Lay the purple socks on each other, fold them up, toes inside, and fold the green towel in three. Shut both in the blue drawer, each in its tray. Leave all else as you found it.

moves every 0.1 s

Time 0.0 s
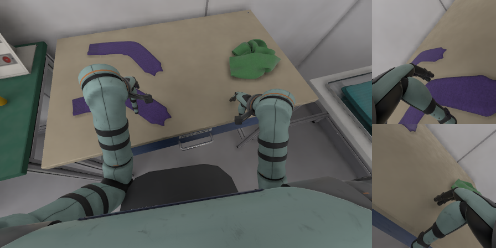C565 R549621322500600500486500599081t513490603i518589604m503589605e567621243 L460603323500600500514500401080t513510603i518411604m503411605e452615254 E492559

R500498499t500501500 L500499499m500501500
R500493499t500506501i500494501m500494500e503500505 Lt500494501i500506501m500506500
R500485499t500511501i500489501m500488500e507499512 Lt500489501i500511501m500512500e495500501
R499476501500499500500t500515501i500488501m500488500e509497524 L497497500502500500500t500488501i500512501m500512500
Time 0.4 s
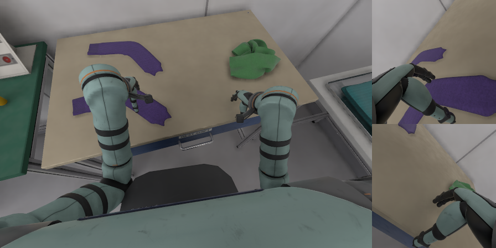C565 R549617323500600500486500599071t513497604i518581606m503582605e568621246 L460603323500600500514500401071t513503605i518419606m504418605e452615254 E492559

R499469504499498500500t500513500i500489500m500488500e509495537 L493495501505501501500t500488500i500511500m500512500e477502502
R498470509496496500500t500511500i500489500m500488500e507493544 L488492503509503502500t500489500i500511500m500512500e459502502
R497475513495494500500t500512500i500489500m500488500e509489545 L483489504513504502500t500488500i500511500m500512500e442499501
R497479516494493499500t500506500i500489500m500488500e518484543 L480487505515504503500t500487500i500511500m500512500e436495497
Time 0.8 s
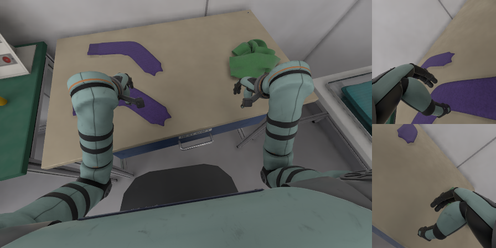C565 R549606327500600494479506598043t513512605i518568606m503568605e572617263 L454600325497599516510516402044t513490605i518432606m504433605e435616255 E492559

R497481516494493499500t500505500i500495500m500495500e530478541 L479487505516505503500t500496500i500501500m500501500e440492492
R498482516495493500500t500503500i500495500m500495500e536473538 L479487505516505503500t500489498i500506499m500503499e447490488
R498482516495493501500t500503500e534470535 L479486506516505503500t500499500i500504500m500503500
R498481517496492501500t500504500e527469531 L478485507511506502500i500502500m500501500
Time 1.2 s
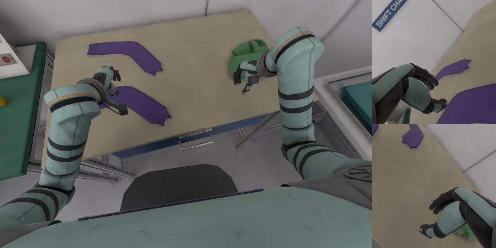C565 R548599334502599487470513594034t513515605i518562606m503562605e587606280 L446595328494593536502536407031t513481604i518438605m504436605e412611250 E492559

R498479519498491501500t500504499i500496499m500498499e519471527 L475484509504506501500t501492499i500507499m500504500
R496478520501491502500t501510498i500493498m500496499e512475523 L472483511496506500500t500499500i500501500m500502500
R496477521504490502500t500501500i500500499m500499500e508479520 L470481513489506500500t500494499i500505499m500503499
R497476522506489502500i500502501m500501501e504481518 L469479514485506500500t499504500i500498500m500501500
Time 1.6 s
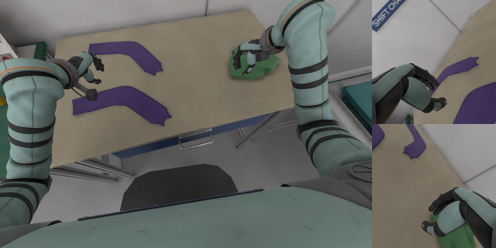C565 R547590343503599488457512589023t513522604i518557604m503559605e594594291 L434588333496595532493532406026t513479604i518441605m504440605e400603254 E492559

R498475523506490502500i500504501 L469479514484507500500i500498500
R498475522506490502500m500501500 L470479513485507499500t500504501m500499501
R497476520506490502500 L471479513485506499500
R497480516505492502500 L476482510487505499500
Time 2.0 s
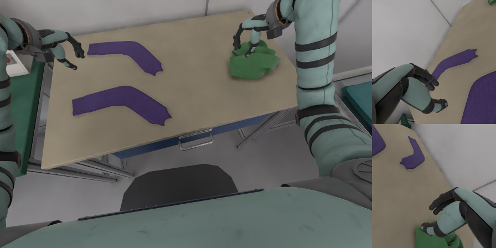C565 R546579354501600497441503581029t513519604i518561605m503560605e591588298 L420578340499600507483507402030t513482605i518440605m504439606e390587265 E492559

R498486512504494501500 L484487506491504499500
R500491506503497501500 L491492503495502500500
hold
hold
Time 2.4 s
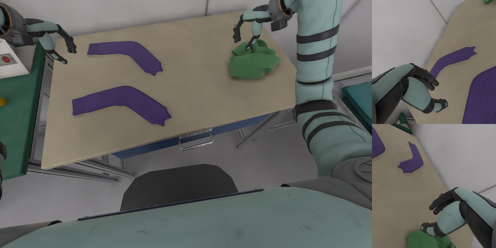C565 R545576357500600500438500579029t513519604i518561605m503560605e589586300 L416576341500600500480500402030t513482605i518440605m504439606e387580268 E492559

R500498499
hold
R500499499
hold
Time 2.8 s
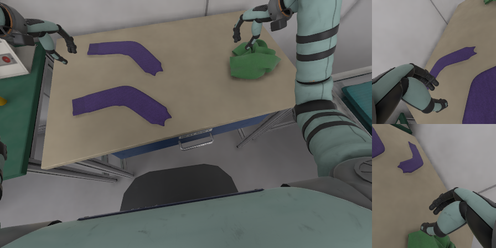C565 R545576357500600500438500579029t513519604i518561605m503560605e589586300 L416576341500600500480500402030t513482605i518440605m504439606e387580268 E492559

R501498498
L501498498
hold
L500498499
hold
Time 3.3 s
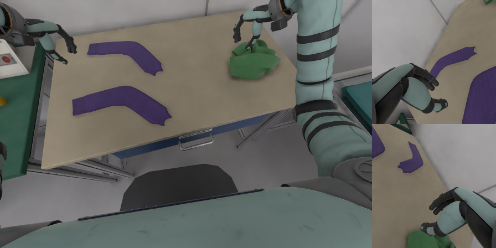C565 R545576357500600500438500579029t513519604i518561605m503560605e589586300 L416576341500600500480500402030t513482605i518440605m504439606e387580268 E492559

E501497
E508484
E518465
E523456
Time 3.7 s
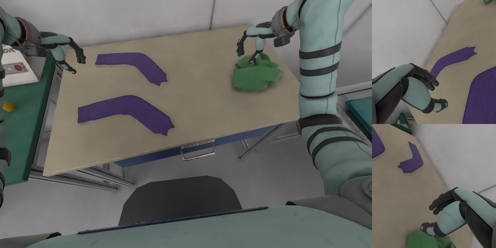C560 R551577353500600500442500581029t513519604i518561605m503560605e592588295 L421577343500600500476500403030t513482605i518440605m504439606e389581271 E494554

E518465
hold
hold
hold
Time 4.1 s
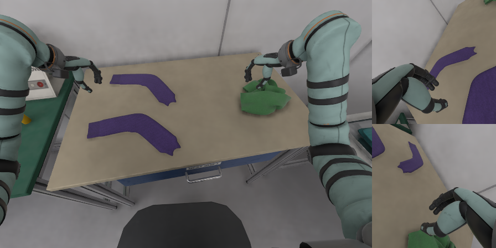C555 R556579349500600500446500584029t513519604i518561605m503560605e595589289 L426579345500600500471500404030t513482605i518440605m504439606e391583275 E497549

hold
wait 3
B506506506
B517516518
B527525528
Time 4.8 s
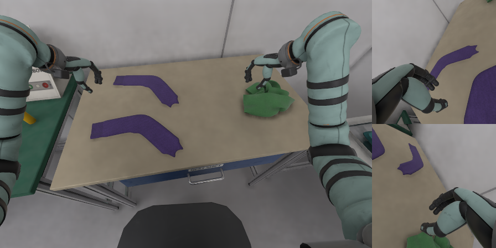C555 R556579350499600501446499584029t513518604i518561605m503560605e592589291 L426578346499600501471500404030t513482605i518440605m504439606e388583278 E497549

B532530534
B532530533
B526524527
B515513515
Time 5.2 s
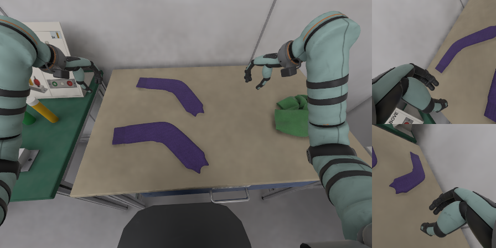C555 R557579348500600499446501584029t513518604i518561605m503560605e597589286 L427580344501600499471500404030t513482605i518439605m504439606e393582272 E497549

hold
hold
hold
hold
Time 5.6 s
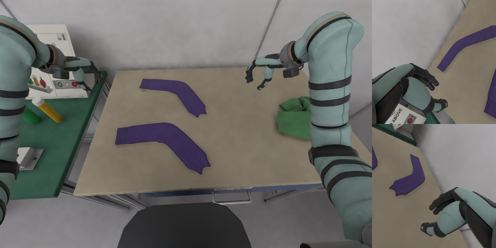C555 R556579349499600501446499584029t513518604i518561605m503560605e594589290 L426578345500600501471501404030t513482605i518439605m504439606e389583276 E497549

hold
hold
hold
hold
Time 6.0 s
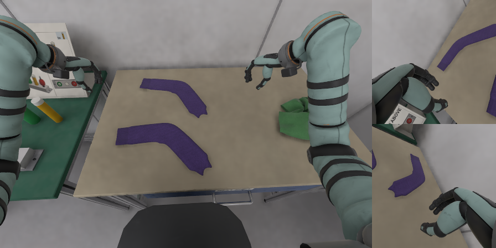C555 R556579349500600500446500584029t513518604i518561605m503560605e596589288 L426579345500600500471500404030t513482605i518439605m504439606e391583274 E497549

hold
hold
R499502500e527483495 L500502501e482483494
R498509501e559458488 L500509501e459458485
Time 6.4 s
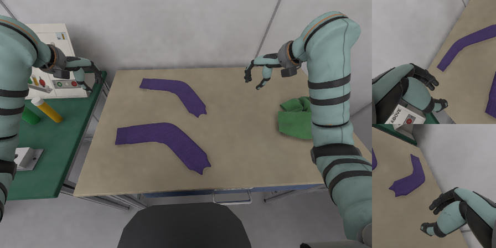C555 R556579349500600500446500584029t513518604i518561605m503560605e600586288 L427579345500600500471500404030t513482605i518439605m504439606e387579274 E497549

R500514499e564443485 L500513499e458450483
R502511497e546444487 L499511497e471456487
Re526452489 Le483463490
R502497499 L499497498
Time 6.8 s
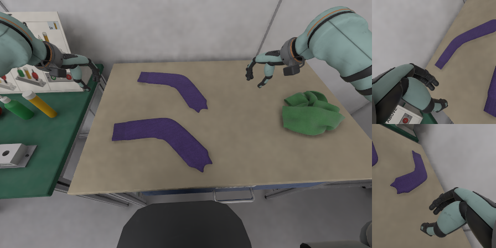C556 R556578346501600500446501584030t513518604i518561605m503560605e620557279 L427578342499600500471500404030t513482605i518439605m504439606e374554265 E497549

Re503490497
R500499498
hold
L500499500
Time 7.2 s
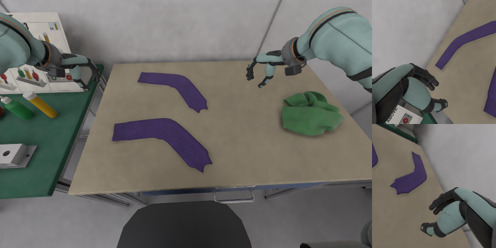C556 R556578346500600500446500584029t513518604i518561605m503560605e621554279 L426578342500600500471500404030t513482605i518439605m504439606e374553265 E497549

R496502500500497500500 L502502504
R490506502500493500500 L505505510501499500500
R482511504500489500500 L508510519501498500500
R476515505500485500500 L510515527501497500500
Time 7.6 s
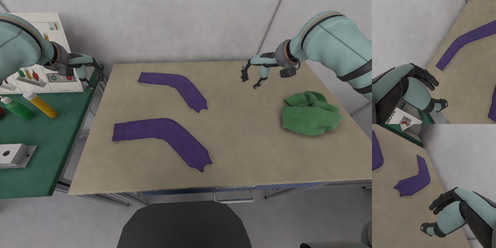C556 R552581348500600500438500578029t513518604i518561605m503560605e619558282 L428581347500600500473500404030t513482605i518439605m504439606e376556269 E497549

R473517506500483500500 L512518532502497500500
R472518506500482500500 L513519533502497500500
R472518506501482501500 L513518532502497500500
R472518506501482501500 L513518532502497500500
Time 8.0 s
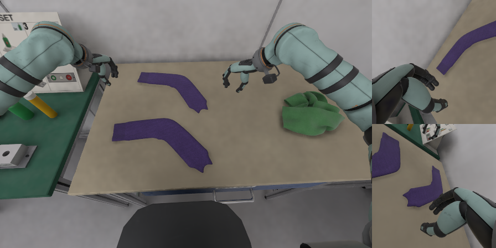C556 R540590350500600500419500559029t513518604i518561605m503560605e610566289 L434590362500600502477502403030t513482605i518439605m504439606e386563279 E497549

R472518505500482500500 L513518532502497500500
R472518506500482500500 L513518532503497500500
R472519506501482500500 L513519532503497500500
R472518506501482500500 L513518532502497500500
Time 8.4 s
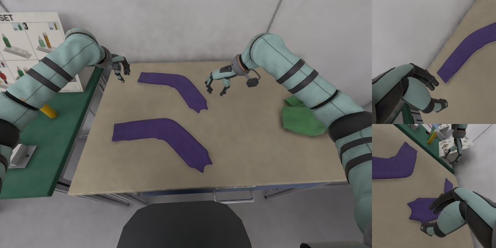C556 R527599354500600499406500534029t513518604i518561605m503560605e598572296 L439598376501600503481504402030t513482605i518439605m504439606e398568288 E497549

R472518506501482500500 L513518532502497500500
R472518506501483500500 L513518532503497500500
R473517505500483500500 L513517532503497500500
R474516505500483500500 L512516530
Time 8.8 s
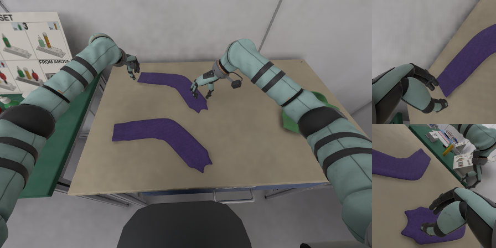C556 R515607357500600499400500507029t513518604i518561605m503560605e583575302 L445607391501600505485505401030t513482605i518439605m504439606e413568297 E497549

R479512504501487500500 L510513523502498500500
R486508502501491500500 L507508515502498500500
R493503500 L503503507
hold
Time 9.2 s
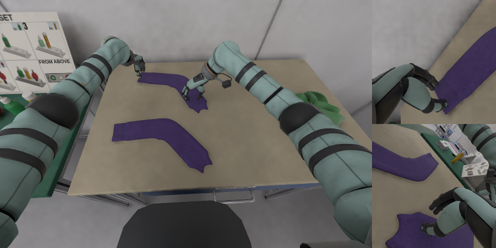C556 R508612358500600499400500492029t513518604i518561605m503560605e574575304 L448612399501600506487506401030t513482605i518439605m504439606e426566301 E497549

hold
hold
hold
hold
L500497497
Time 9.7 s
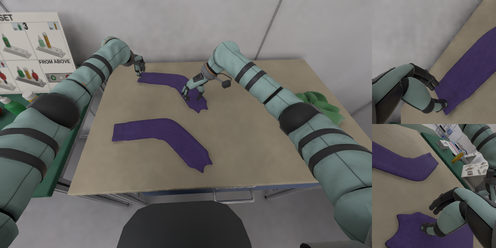C556 R508612358500600500400500493029t513518604i518561605m503560605e574575304 L448612399501600507487507401030t513482605i518439605m504439606e426566301 E497549

R500498499
hold
L500498497
hold
hold
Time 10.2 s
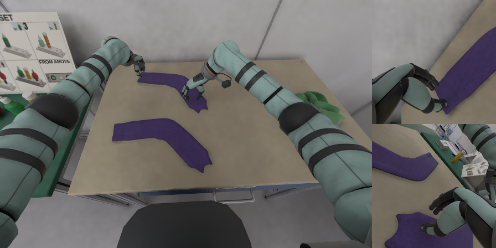C556 R508612358500600500400500493029t513518604i518561605m503560605e574575304 L447612399501600507487507401030t513482605i518439605m504439606e425566301 E497549

R500501499 L501500497
R500504498 L501503497
R500508498 L500508497
R499511498 L499511497
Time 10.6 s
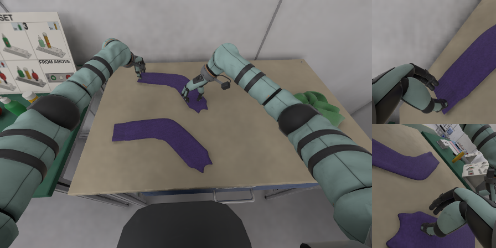C556 R508614358500600500400500492029t513518604i518561605m503560605e573576304 L448614399501600507487507401030t513482605i518439605m504439606e426567301 E497549

R499512498 L500512497
R500511498 L500511497
R500509498 L500508497
R500505498 L501505497
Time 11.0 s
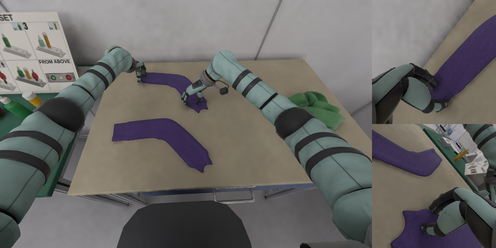C556 R508620358500600500400500493030t513518604i518561605m503560605e572579303 L447620399501600507487507401030t513482605i518439605m504439606e428569301 E497549

R500502498
L500500497
hold
hold
Rt501505500i500495500m500495500 Lt500494500i500504500m500506500
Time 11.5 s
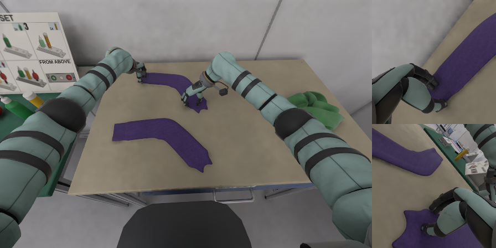C556 R508620358500600500400500493030t512518604i518561605m503560605e572579303 L448620399501600507487507401029t513482605i518439605m504439606e428569301 E497549

hold
Lm500506500
Rt500505500i500495500m500495500 Lt500494500i500504501m500506500
Ri500495500m500495500 Lm500506500
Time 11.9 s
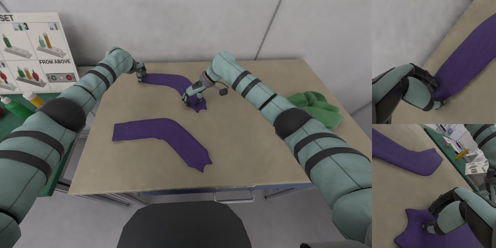C556 R508620358500600500400500493021t512522604i518555605m503555605e572579303 L447620399501600507487507401020t512477605i518444605m504446606e428569302 E497549

Rt500504500i500495500 Lt500495500i500505500m500506500
Rt500504500i500495500m500495500 Lt500494499i500507499m500506499
Rt500505500i500495500m500495500 Lt500494499i500507499m500506499
Rt500505500i500495500m500495500 Lt500494500m500506500
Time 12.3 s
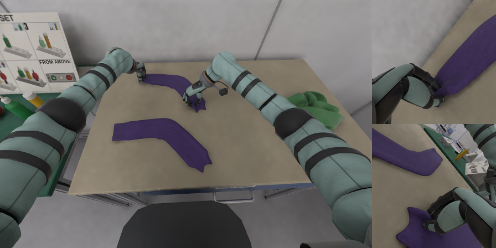C556 R508620358500600500400500493011t512526605i518549605m503549605e572579303 L448620399501600507487507401007t513472604i518451605m504453605e428569301 E497549

Rt500505500i500495500m500495500 Li500504500m500505500
Rt500506500i500494500m500495500 Lt500496500i500504500m500505500
Rt500506500i500494500m500495500 Lt500494500m500505500
R499500499t500507500i500493499m500494500 Lt500493500i500505500m500505500
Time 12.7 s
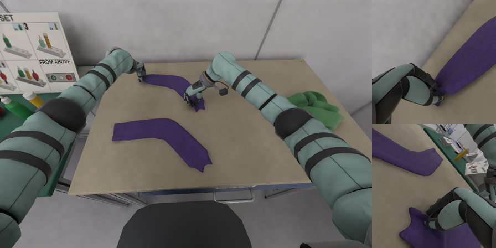C556 R508620358500600500400500493003t512529605i518545606m503544606e572579303 L448620399501600507487507401000t512469605i518455605m503458606e428569302 E497549

R500499499t500502499i500494498m500494499 L499498497t500492500i500505500m500501500
R500493498t501509497m500497498 L499492496t500497499i500506499
R501483495t502520493i498489495m501493496 L499483494t501490497i500504498m500504498
R502470492500499501500t503529489i498485493m501491495 L500470489500499500500t502479493i499511495m501509496
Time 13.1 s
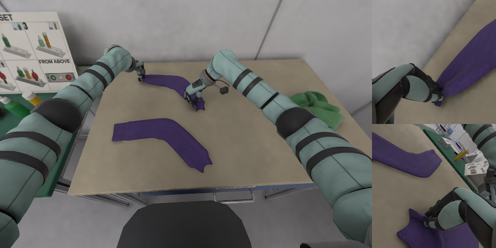C556 R508618357500600500400500493001t512528606i518541605m503542606e574578303 L448618398501600507487507401000t512469606i518457606m503457606e425569300 E497549

R503461488500497500500t504532487i498483492m501490495 L500460482499497500500t503470489i498516493m501512495
R504456486500495500500 L500455476498496500500t504467486i497517492m501512494e475489495
R506455485500494500500 L500454471496494500500t504468486e476486496
R507460483499493500500 L500460468495493500500t505468486e479488495
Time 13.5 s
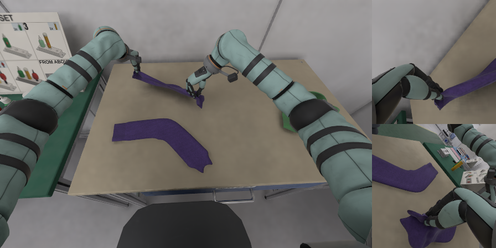C556 R510599352500600501401500486000t512530606i517542605m505542606e580571305 L447599389500600505494505400000t511466606i518459605m504459607e412566297 E497549

R507468482499492500500i498482491 L500468465496492500500
R507478480499492500500 L500477462497491500500t505468486i497516492
R508489478499491500500 L500488459498491500500
R508496479499492500500 L500496463498493500500
